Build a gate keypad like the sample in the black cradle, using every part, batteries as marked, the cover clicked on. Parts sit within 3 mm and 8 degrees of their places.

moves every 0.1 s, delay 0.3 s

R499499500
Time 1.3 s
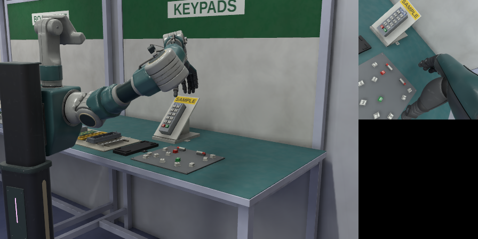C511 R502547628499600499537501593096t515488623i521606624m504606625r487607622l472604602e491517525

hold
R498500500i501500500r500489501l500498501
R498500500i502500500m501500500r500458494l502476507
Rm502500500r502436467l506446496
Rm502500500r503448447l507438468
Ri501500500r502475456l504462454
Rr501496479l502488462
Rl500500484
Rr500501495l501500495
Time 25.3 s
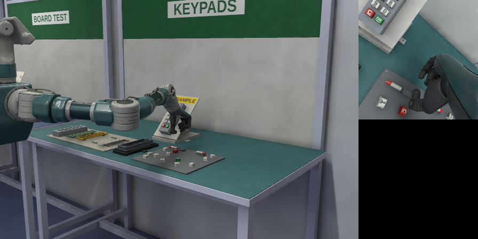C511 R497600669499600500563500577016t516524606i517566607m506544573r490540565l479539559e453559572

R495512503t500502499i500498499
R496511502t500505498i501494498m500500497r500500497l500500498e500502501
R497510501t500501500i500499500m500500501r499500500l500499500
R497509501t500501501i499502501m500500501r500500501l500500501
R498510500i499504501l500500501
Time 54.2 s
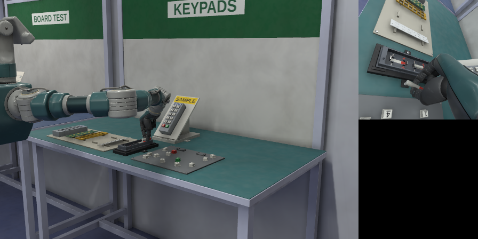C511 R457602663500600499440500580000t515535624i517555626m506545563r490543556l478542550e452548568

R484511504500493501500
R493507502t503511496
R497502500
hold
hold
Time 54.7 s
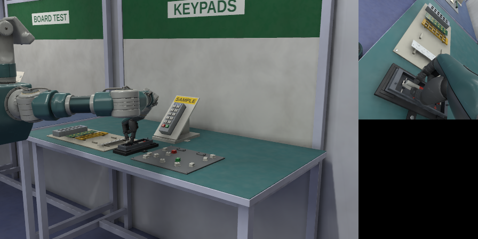C511 R444606666498600499424499565000t515535624i517555626m506545563r490543556l478542550e454549573

R499503501
R500506501500500499500
R499507501
R499506500
R499504500
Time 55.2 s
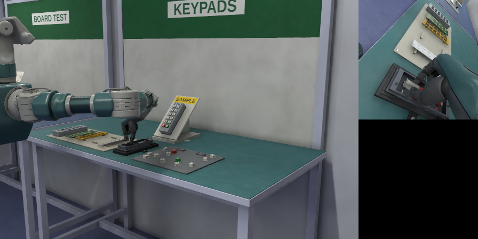C511 R444607666499600499424499565000t516535624i517555626m506545563r490543556l478542550e454550573

R499503500
R498503500
hold
hold
Rt501508498i501491497
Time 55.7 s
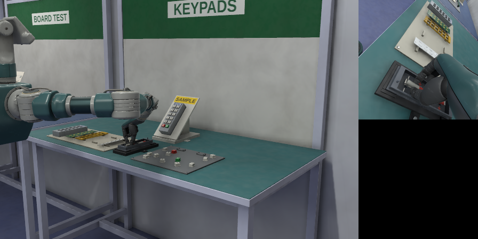C511 R444610667499600499424500565000t516535624i517555626m506545563r490543556l478542550e454550574

R499501499t500503499i500497499
Rt500499500i500501500
Rt500499500i500501500
Rt500498500i500502500
Rt501498500i500502500
Rt501497500i500502500
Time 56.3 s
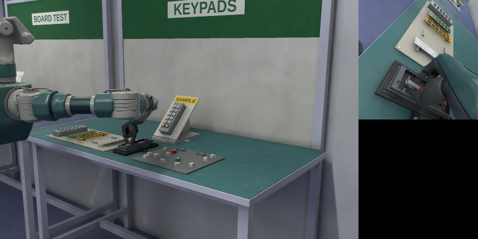C511 R444610666499600499424500565002t516534624i517557626m506545563r490543556l478542550e454550574

Ri500502500
Rt501496500i500502500
Ri500503500
hold
Rt500495501
Ri499504501
R498499500500499500500t499499501i499499500m500499511r500497510l501497509
R498496500500498500500t500505499i500494498m500499509r500498508l501497507e500495502
R499492500500497500500t500510498i501488496m500500504r500499504l501499503
R498490501t500507498i501493497m500500497r500500497l501501498
R498491501t499497501i499502501r500500497
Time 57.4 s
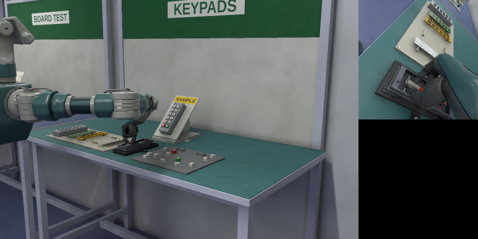C511 R444610666499600499424500565002t516533623i517557625m506543568r490541560l479540555e454550574

Ri498508502m500500498r500501498l500501498
R499497500t499495502i498509502m500500503r500500503l500499502
Ri499506501m500500503l500499502
Rt500504501i500498501m500500506r500499506l500499505
Rt500505500
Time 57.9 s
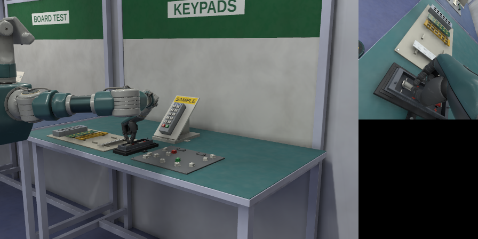C511 R444606667499600499422500563001t515534624i516556625m506544568r490541560l479540554e454548575

R498500500t500506500i501495500
Rt500506500i501493500
hold
Rt500502500i500497500
R499501500t501507498i501493498m500500499r500500499
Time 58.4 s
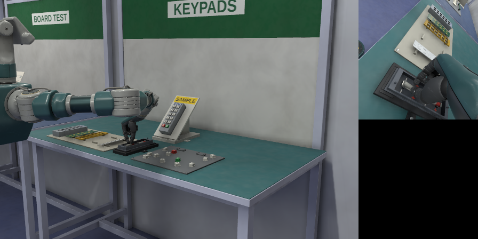C511 R443606667499600499422500563000t515538624i516556626m506544574r490540566l479539559e454548575

R499503500t501513495i502487495m500500497r500500497l500500498
R499504500l501500497
R499505500t501505498i501495498m500500497r500500497
R498506500t501507498i501493498m500500497r500500497l501500497
R499507500t501508498m500500497
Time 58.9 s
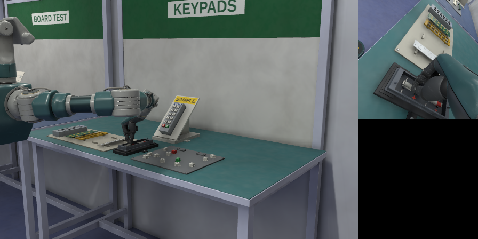C511 R444607667499600499422500563000t515541624i517551625m506544573r490540565l479539558e454549575

R499506500r499501498l500501499
Ri502491497
hold
hold
R498496500t500505498i500495498m500500501r500500501
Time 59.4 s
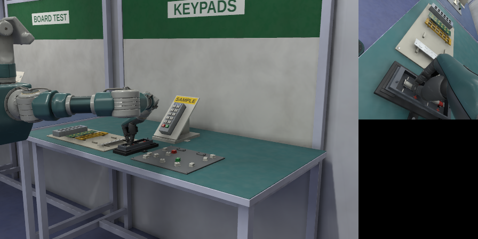C511 R444608667499600500422499563000t515542625i517552626m506544569r490541561l479540555e454549575

R495489502t500491501i499509501m500500503r500500502l500500502
R485486512t500476500i498524500m500500505l501498503
R473487524t500471500i498529500m500500505r500500502
R463492534t500478499m500500502r500500502l500499502e502491531
R458497540m500500501r500500502e501490538
R455499542r500500502e500495541
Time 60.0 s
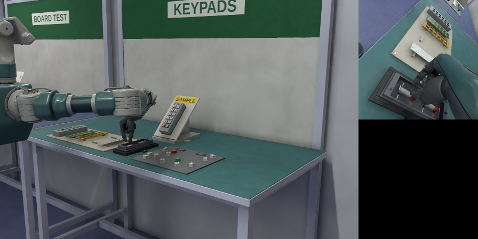C511 R438604672499600499422500563020t515523625i516571626m506544573r490541563l479539558e454548579

R454499542501500500500l500500501e497495545
R454500542r500500501e494495546
R455500542e491497547
R455499543501500501500e487495549
R455499543
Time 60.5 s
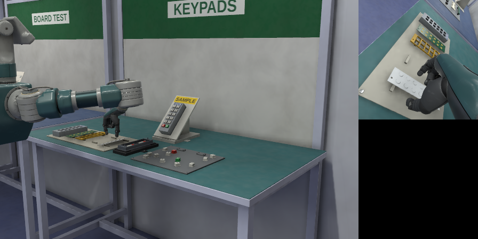C511 R415603694499600499422500563036t515512624i515582626m506544574r490540566l478539559e453543603

R454499542
R454500542e477499546
R455500542502500500500e473499546
R457501540e471501543
R462503535e473505536
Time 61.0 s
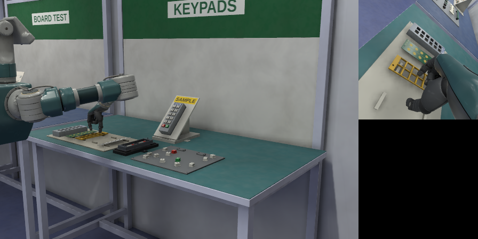C511 R390603717498600499422499563036t515512624i515582626m506544574r490540566l478539560e443541630

R469506529e475506530
R480510518
R489511509
R496507503
R499503500
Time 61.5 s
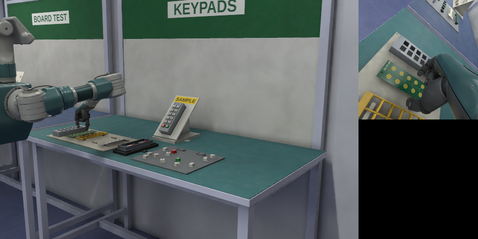C511 R372606734498600500422499563036t515512624i515582626m506544574r490540566l478539560e429543648

hold
hold
R499505500500500501500
R499510500
R500512500
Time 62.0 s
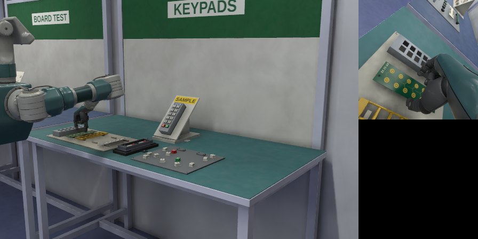C511 R372608735498600501422498563036t515512624i515582626m506544574r490540566l478539560e428544649

R500510500
R499508499
R498505499
hold
R499502500
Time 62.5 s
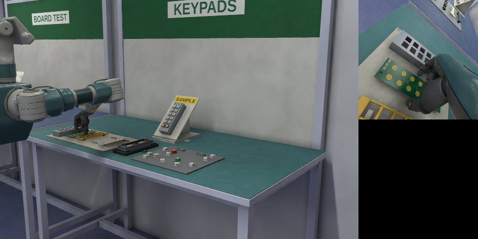C511 R372613735497600500422497563036t515512624i515582626m506544574r490540566l478539560e429548649

Rt500503500i500498499
Rt500505500i500496499
Ri500495500
Ri500495500
Ri500495500
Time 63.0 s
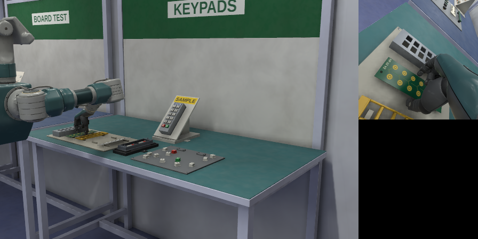C511 R372614735497600500422498563035t515512624i515580625m506544574r490540566l478539560e428548649

Rt499505500i500495500
Rt500502500i501498500
Rt500507500i501495500m500500498r500500499l501501499
Rt500510499i501493499m500500497r500500497l501501497
Rm500500497
Rt500511499i500492499m500500497r500500497l501500497
Rt500511499m500500497r500500497l501500498
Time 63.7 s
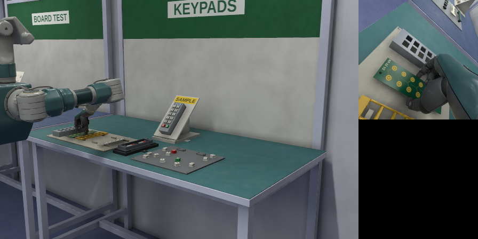C511 R372614735497600500422498563031t515513624i515574625m506544572r490540565l479539558e428548650

Ri501492499m500500497l500500498
R498501500m500500497r500500497l500500498
R498493499
R499483498m500500497r500501497l500501498
R506472493e506482492
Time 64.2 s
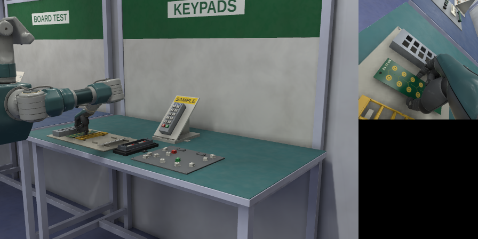C511 R372614735497600500422498563031t515513624i515574626m507544568r490540560l479540555e428548650

R516468486m500500497r500501498l500501498
R530475475
R542486465t501511499m500501498r500501498l500501499
R548495460e531500455
R549499460e528503453
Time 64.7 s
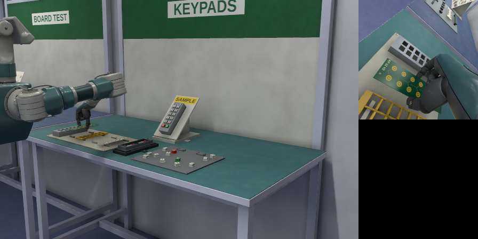C511 R379601729497600501422497563030t515514624i515574626m507544564r490541557l478541552e434541642

R548500460e524505454
R548500460e520506455
R548500460e517508454
R548500460e513507456
R548500460
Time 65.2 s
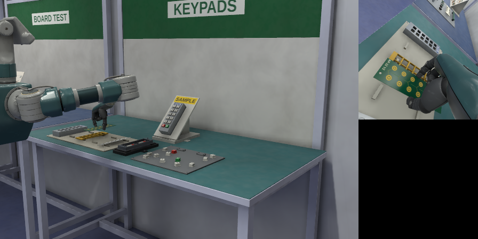C511 R406600708497600501422497563030t515514624i515575626m507545563r490542556l478541551e449542616

R548500460
R548500460e504506461
R546501462e502504465
R541502467e501506473
R533505472e500507479
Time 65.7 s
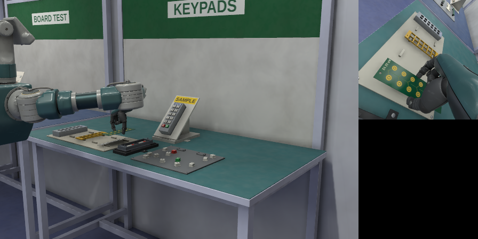C511 R433600686497600501422497563030t515514624i515575626m507545563r490542556l478541551e455546592

R522509481e500506488
R511511490
R504507497t502510499r499501500l500500499
hold
hold
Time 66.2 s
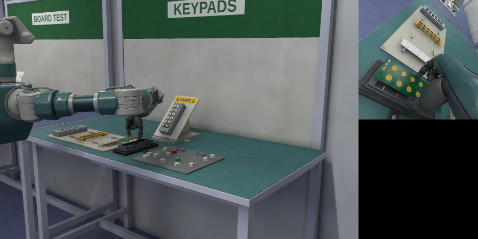C511 R449604674497600501422497563030t515514624i515575626m507545563r490542556l478541551e455549582

hold
R498502499500500499500
R498504499500499499500
R499504500
R499503500
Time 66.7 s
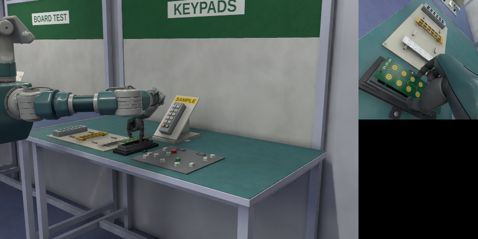C511 R449605674497600501422497563030t517514624i515574626m507545563r490543556l478541551e455549582

R498502500
R498502500
hold
R499500500
hold
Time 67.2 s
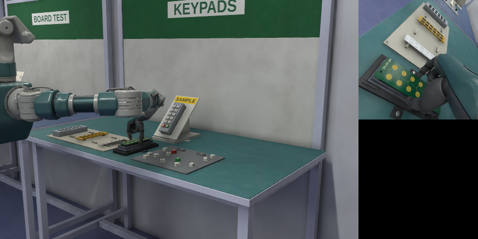C511 R449607674497600501421497562030t517514624i515574626m507545563r490543556l478541551e455550582

hold
R499501500
R499502500
R498503500
R498502499
hold
R499501500
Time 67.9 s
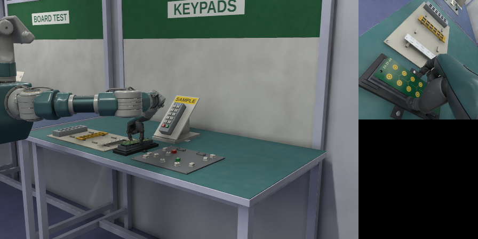C511 R449608674497600501421497562030t517514624i515574626m507545563r490543556l478541551e455551582

R499501500
Rt500510499
Rt499507500i500493499
Rt500502500i500498500
Rt500499500i500501500
hold
Rt500498500i500502500
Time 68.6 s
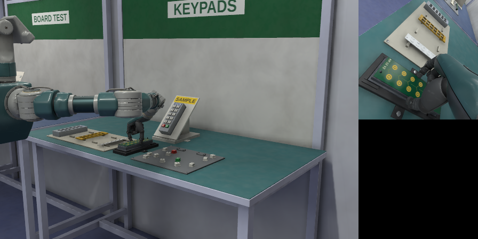C511 R449608674498600501421498562031t516514625i515575626m507545563r490543556l478541551e455551582

Rt500498500i500502500
Rt500495500i500507500m500500502r500499501l500499501
Rm500499506r500498504l501497503
Rt499499500r500499504l500499504
Rt499502500i500501500m500500506r500499507l501499503
Rm500500506l501500505
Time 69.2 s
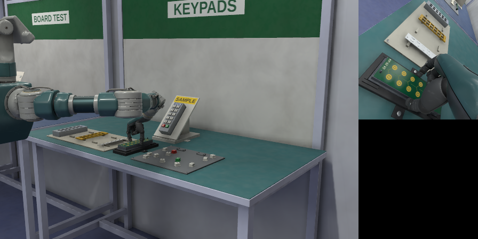C511 R449608674497600501421498562038t516509624i515581626m507545564r490542557l478541551e455551582

Rr500499505
Rr500500502l501500504
Rm500500501r500500502l500500502
hold
hold
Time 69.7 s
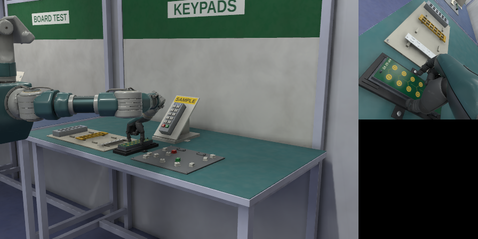C511 R449608674497600501421497562038t515510624i515583626m507544573r490540565l479539558e455551582

R498496500
R498492500
R499490500
R499490499
R499491500
R498493500
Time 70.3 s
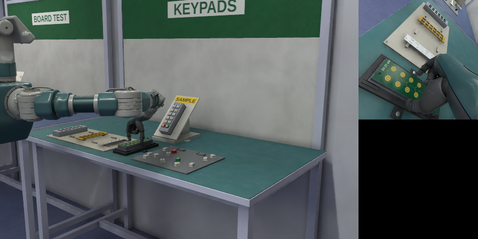C511 R449606674498600501421498562038t515510624i515583626m507544574r490540566l478539559e455550582

R498496500
hold
hold
hold
Rt500498500i501503500m499500504
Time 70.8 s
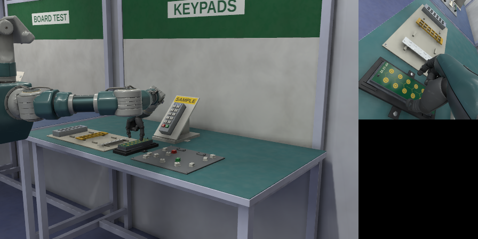C511 R449603674498600501421498562038t515510624i515583626m507544574r490540566l478539559e455549582

Rt500491501i503511501m499503522
Rt500483500i505517500m498525543
Rt500481498i506516499m500549544
Rt500486498i506512498m500558528
Rm502537508
Rm501519500
Rm501507500
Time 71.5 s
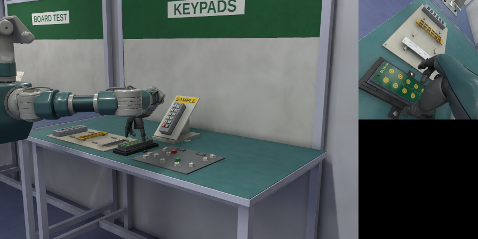C511 R449603674498600501421498562089t515491624i522603625m505587625r490540566l478539559e455549582

hold
hold
R499498500t500508501i500496500m500495500
R499496500t500509501i500495500
R499495500t500508501i500496500m500495500
R498494500t500506500i501501499m500495500
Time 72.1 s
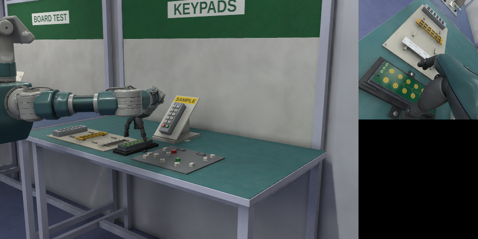C511 R449603674497600501421498562096t515488623i523604625m506607625r490540566l478539559e455549582

R498493500t500506500i501503498m500495500
R498493500t500505500i501504498m500495500
R496493502t500506500i500509498m500495500
R494493504t500506500m500495500e500495504
R492494506t500506500m500495500e500495506
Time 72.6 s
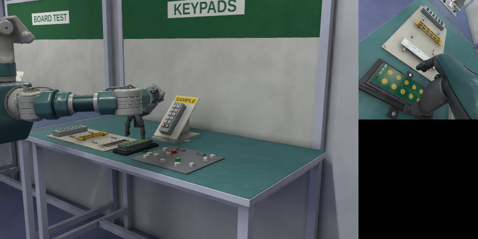C511 R449600674498600501421498562081t515501624i524595627m506598625r490540566l478539559e455549582

R490495507t500505500m500495500e500497506
R489496508t500505500m500495500
R488497508t500504500m500495500
R487498509t500504500m500495500
R486499510500500499500t500504500m500495500
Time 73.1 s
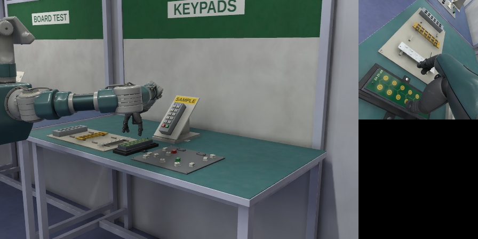C511 R446598677498600501421498562072t515509624i523602626m506590625r490540566l478539559e455546584

R486499511m500495500
R485499512t500503500m500495500
R484499512500501500500m500495500
R484499512t500502500m500495500e499494511
R484500512t500502500m500495500e499495512
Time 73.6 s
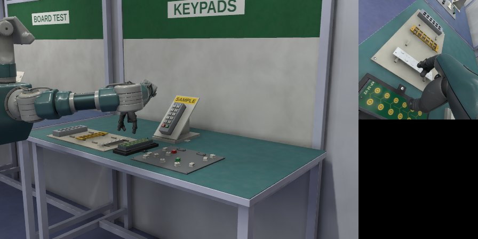C511 R439597682498600501421498562063t515514624i523602626m506582625r490540566l478539559e455546589

R484500512500500499500t500502500m500495500
R485501511t500502500m500495500
R486501511t500502500m500495500
R487503510499500500500t500502500m500495500
R488504509t500502500m500495500
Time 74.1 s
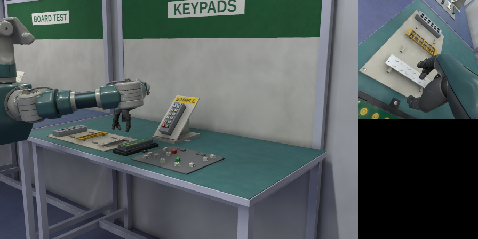C511 R431597688499600500422499562056t515517624i523602626m506575625r490540566l478539559e454544595

R490505508t500502500m500495500
R490505506t500502500m500495500
R492506505t500502500m500495500
R493507504t500502500m500495500
R495507503t500502500m500495500
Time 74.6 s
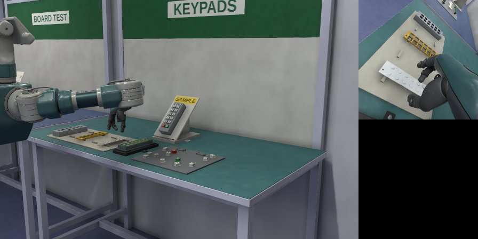C511 R426599693499600499422500563050t515520624i523602625m506567625r490540566l478539559e454545601

R496507502t500502500m500495500
R498506501t500503500m500495500
R498506500m500495500
R498505500t500503500m500495500e500500500
R499503500t500503500m500495500
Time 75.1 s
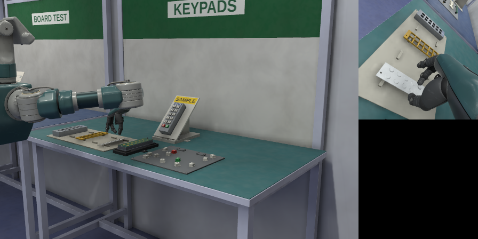C511 R423603695499600499422500562043t515522624i523602625m506559625r490540566l478539559e453546602

R499501500t500503500m500495500
Rt500503500
Rt500503500
Rt500503500
Rt500503500
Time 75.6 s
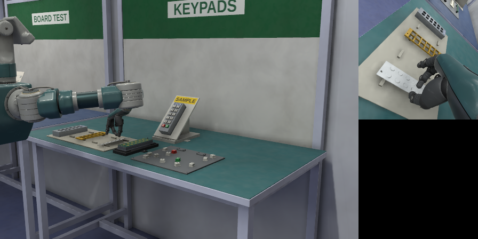C511 R423605695499600499422500563035t515527624i523602625m506552626r490540566l478539559e453546603

Rt500503500
Rt500503500
Rt500503500
R499503500
R499508500500500499500t499503500
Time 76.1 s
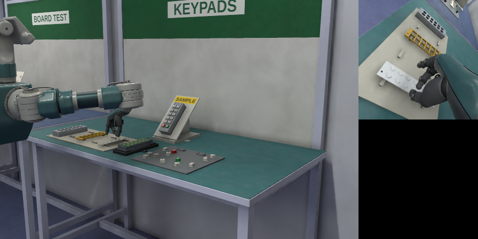C511 R423605695499600499422500563030t515531624i523602625m506551625r490540566l478539559e453546603

R499511500t499503500
R499510500t500503500
R499507500t500503500
R498505500t500503500
R498504499t500503500
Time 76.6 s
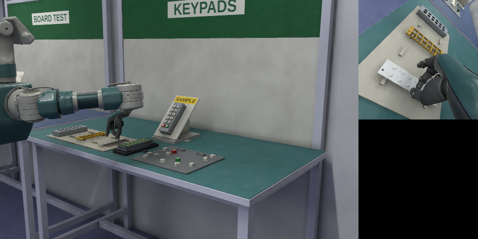C511 R423609695500600499422500562026t515535624i523602625m506551625r490540566l478539559e453548603

R499504499t500503500
Rt500503500
R501502499t500503500
R502502497t500504500
R503502496t500504498i500499500m500499500r500500499
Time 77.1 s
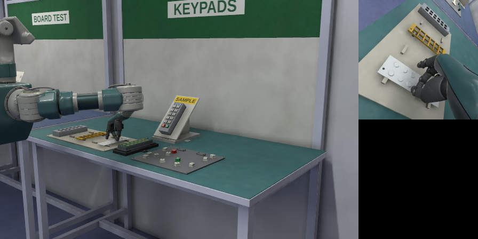C511 R423611695500600500422500563022t515539625i523602625m506549624r490540566l478539559e454549603

R504502495t501508497i500496501m500497499r500500497l501500498
R505502495t501510496i500495501m500495498
R505502494t500502499i500502499m500499500r500500497l501501497
R505502494r500500497
R503502496l500500498
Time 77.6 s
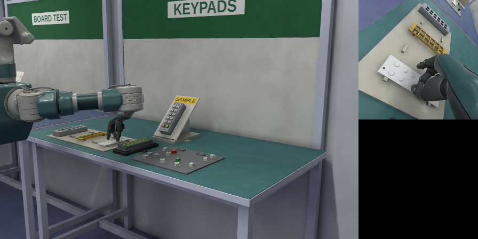C511 R425611694500600500422500562015t516543624i523597627m506549624r490540565l479539558e454550601

R501502498r500501498l500500498
R500501499
R500499499
R500497499
R499495499e500496499
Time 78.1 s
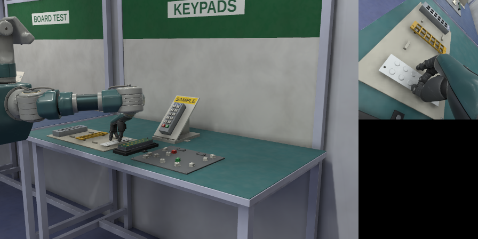C511 R427611692500600500422500562015t516542624i523596627m506549624r490541561l479540555e454550600

R498495500e500496499
Rt499496501i501508498m500501501r500499503l500500503e500499500
Rt499501501i501504498m500501500r500499506l500499505
Rr500499505
Ri500498499
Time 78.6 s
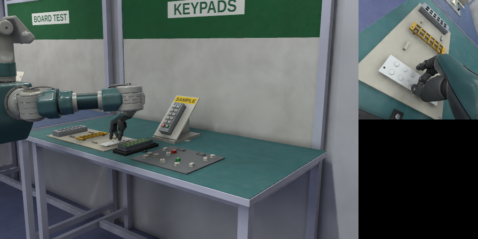C511 R427610692500600499422500563017t516542624i523597627m506550625r490541561l479540555e454549600

Ri500496500
Ri500495500
Ri500495500
Ri500496500
Ri500495500
